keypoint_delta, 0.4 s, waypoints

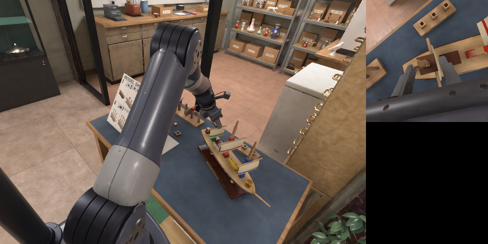R 196 546 704, 44 88 18, 40 -1 -92, 48. Base. Camera 1506, 5 62 78, 100 -8 0

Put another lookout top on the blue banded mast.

R495399499502500499501500499 B500500500
